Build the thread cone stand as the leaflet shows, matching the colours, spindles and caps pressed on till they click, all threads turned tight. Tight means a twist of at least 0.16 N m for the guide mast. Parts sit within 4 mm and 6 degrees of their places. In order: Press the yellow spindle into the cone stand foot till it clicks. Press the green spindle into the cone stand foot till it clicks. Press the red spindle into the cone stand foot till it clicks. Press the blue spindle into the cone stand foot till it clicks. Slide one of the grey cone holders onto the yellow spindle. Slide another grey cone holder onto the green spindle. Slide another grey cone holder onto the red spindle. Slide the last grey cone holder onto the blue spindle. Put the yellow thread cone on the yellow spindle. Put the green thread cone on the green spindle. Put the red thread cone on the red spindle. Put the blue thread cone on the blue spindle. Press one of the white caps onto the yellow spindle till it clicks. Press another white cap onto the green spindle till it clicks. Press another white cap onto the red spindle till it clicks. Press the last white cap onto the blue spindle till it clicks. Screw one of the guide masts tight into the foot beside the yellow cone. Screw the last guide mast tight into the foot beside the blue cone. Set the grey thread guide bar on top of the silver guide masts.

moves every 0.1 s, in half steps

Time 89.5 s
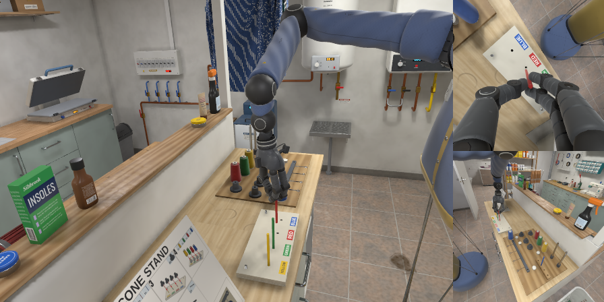C523 R531641476510599497549492413000t500489676i515509678m485503676e567510565

R502518494
hold
hold
R502498497499500502500
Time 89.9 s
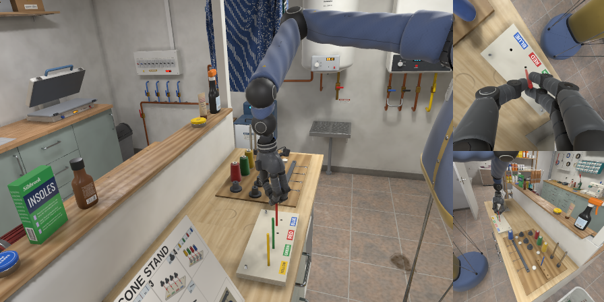C523 R531643476510599497549492413000t500489676i515509678m485503676e566512565

hold
R501498498
hold
hold
R502506497
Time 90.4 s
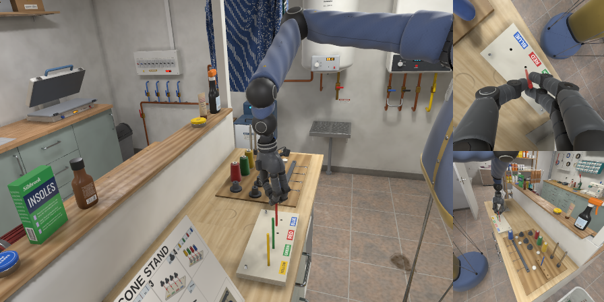C523 R531643476509599496549492413000t500489676i515509678m485503676e567512565

R506518499
R507524500
R507522500
R504520498
